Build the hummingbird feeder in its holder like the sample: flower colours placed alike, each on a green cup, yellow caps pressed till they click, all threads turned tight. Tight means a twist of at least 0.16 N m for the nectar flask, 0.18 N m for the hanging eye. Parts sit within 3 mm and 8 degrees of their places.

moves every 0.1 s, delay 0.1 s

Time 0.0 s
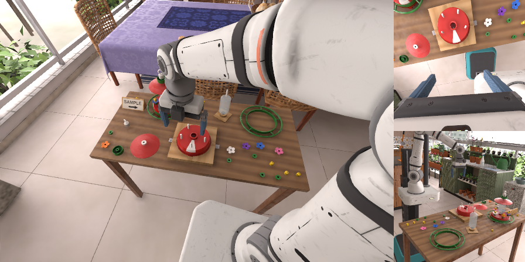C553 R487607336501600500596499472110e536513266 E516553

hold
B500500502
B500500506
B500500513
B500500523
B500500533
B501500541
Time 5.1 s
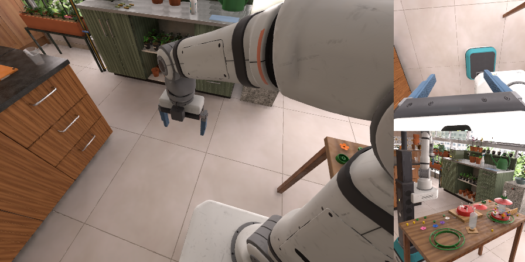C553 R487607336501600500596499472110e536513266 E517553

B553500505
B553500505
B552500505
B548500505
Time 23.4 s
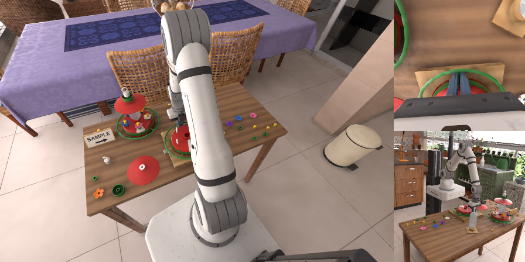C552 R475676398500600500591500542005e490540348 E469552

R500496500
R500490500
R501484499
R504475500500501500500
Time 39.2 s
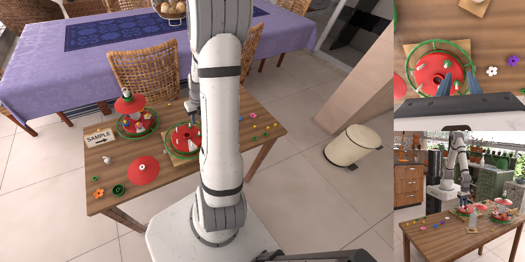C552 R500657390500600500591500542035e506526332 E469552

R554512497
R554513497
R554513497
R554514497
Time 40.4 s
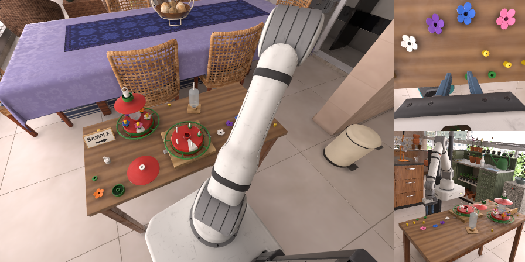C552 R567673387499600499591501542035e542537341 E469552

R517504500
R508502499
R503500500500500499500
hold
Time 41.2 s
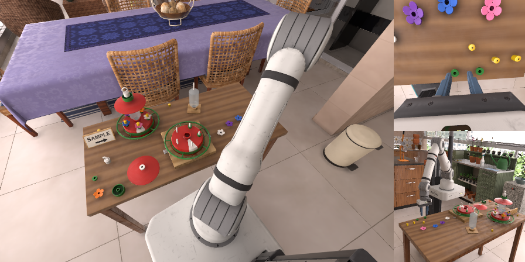C552 R575675386500600499590500544035e547540341 E469552

R494510492500485500500
R496510494500489500500
R498509497500495500500
R500511499
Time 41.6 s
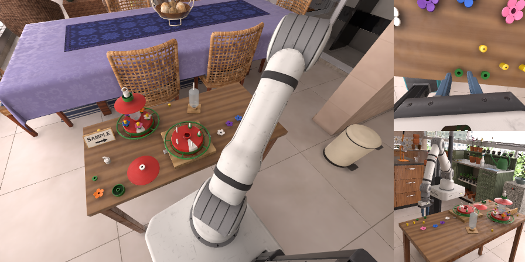C552 R573679384500600499581500559035e548540342 E469552

R500513500
R500510500
R500507500500500499465
hold
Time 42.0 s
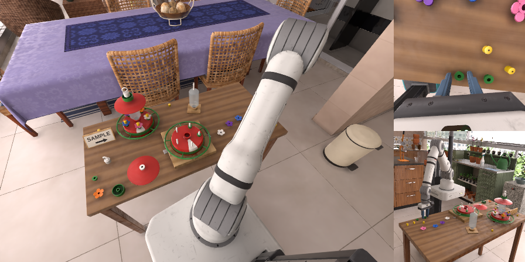C552 R573684383500600499580501560035e549544345 E469552

hold
hold
hold
hold
R500499500
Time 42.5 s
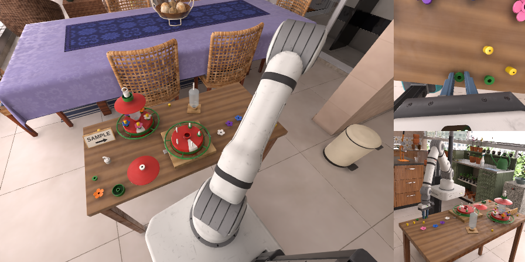C552 R573685384501600499580500560022e549544345 E469552

R497494499
R493488498
R482484495500501500500
R469482493500502501500
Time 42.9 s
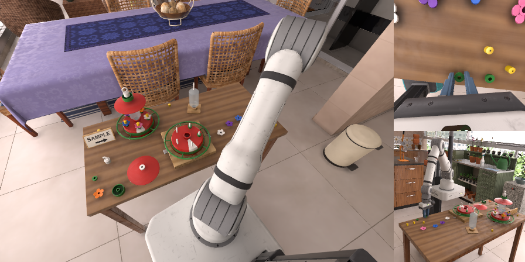C552 R571681383501600499580500560022e548542344 E469552

R458482490500503501500
R453483488500504500500
R450484488500504500500
R450484488500504501500
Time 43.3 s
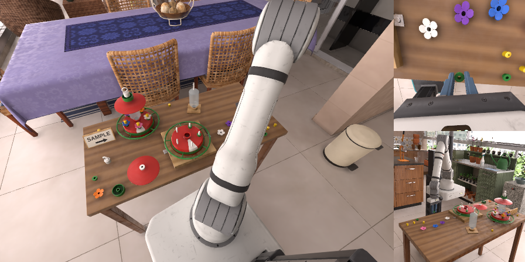C552 R553674378501600500583499556022e537534339 E469552

R450484487500504501500
R450483487500503501500
R450483488500503501500
R450484488500504501500
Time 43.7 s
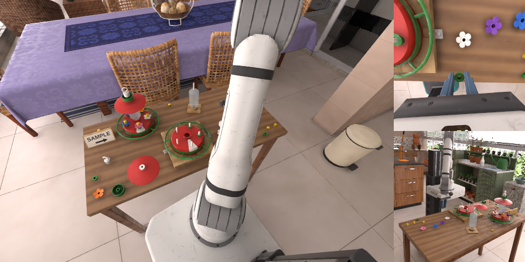C552 R529666373501600500586499551022e521524330 E469552

R450484488499504501500
R449483488499504501500
R449483488500504501500
R451485488500503501500
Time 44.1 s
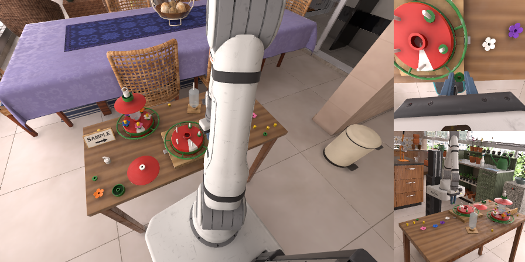C552 R511660368501600500589499546022e512521322 E469552

R456490489500503501500
R463496491499503501500
R473500494
R484502497500501501500
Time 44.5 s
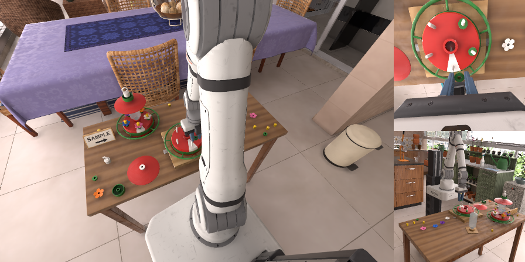C552 R494656363501600500591499542022e505518315 E469552

R493501499
R498500500
hold
hold
R500506500
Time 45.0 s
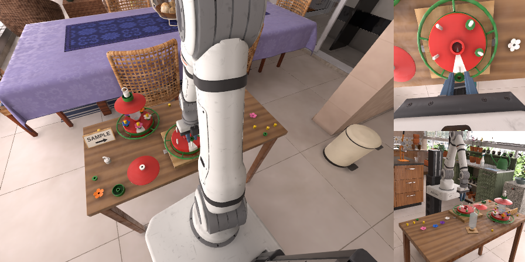C552 R491657363500600500591500542022e503518316 E469552

R499511500
R499511500
R500509500
R501511500
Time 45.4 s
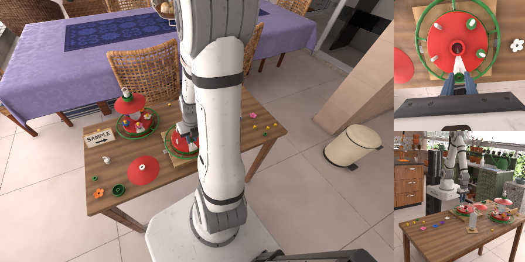C552 R491660363500600500591500542022e502520319 E469552

R500514500
R500515500
R500514500
R500511500
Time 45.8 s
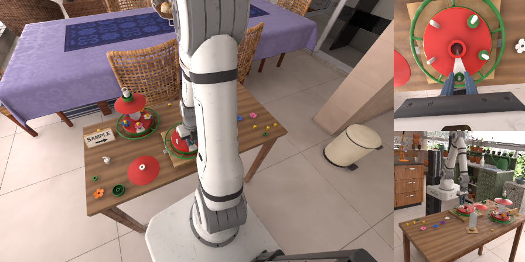C552 R491666363500600500591500542022e500522325 E469552

R500508500
R500504499
hold
hold
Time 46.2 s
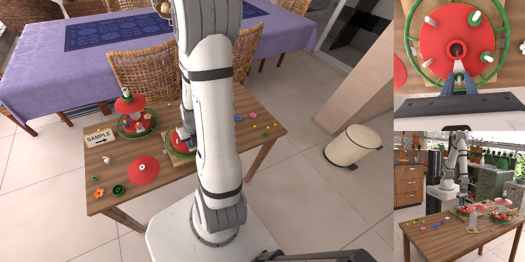C552 R491669363500600500591500542022e500524328 E469552

R500500500500500500510
R500499500
R500498500
R500496500
R500491500
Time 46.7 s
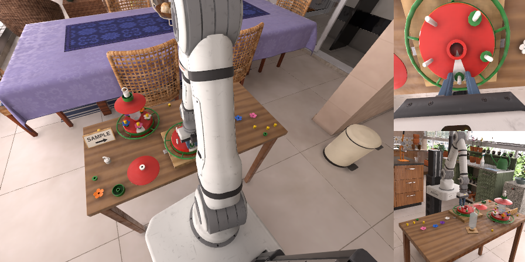C552 R491669363500600500591500542031e500524328 E469552

R500484500
R498476499
R493473498500500500503
R482479494
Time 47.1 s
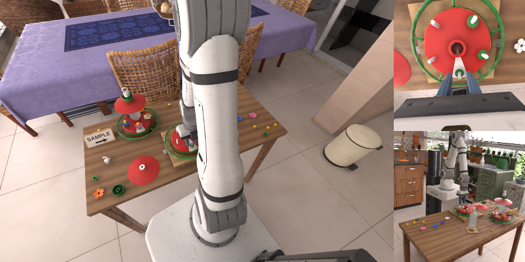C552 R490662363500600500591500542032e501521321 E469552

R470490491
R457500488
R450505485
R447508483
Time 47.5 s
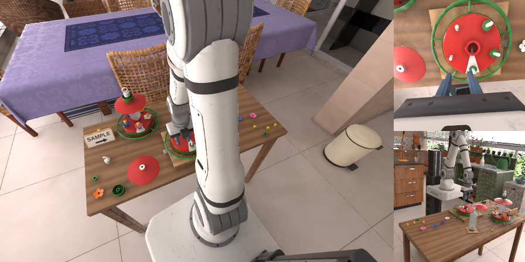C552 R479657359501600500591499542035e497519314 E469552

R447510483499500501500
R447510484
R447510484
R447510483
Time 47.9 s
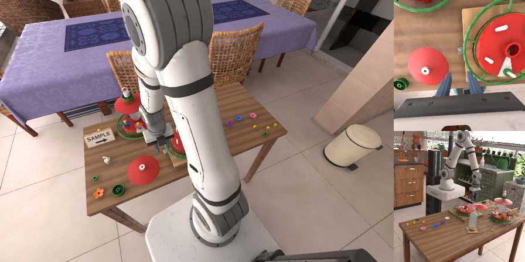C552 R457661352501600500591499542035e485521315 E469552

R447510483
R446510484
R446511484
R447511484
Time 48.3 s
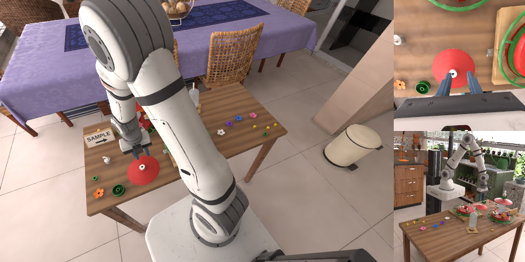C552 R434665345501600500591499542035e472526315 E469552

R447510484
R447510483
R447510483
R447510484
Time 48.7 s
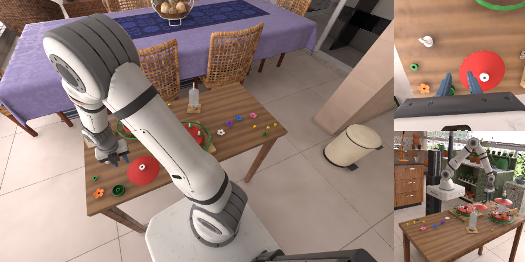C552 R412669338501600500591499542035e458533312 E469552

R448510485
R453509486
R461507488
R473505491
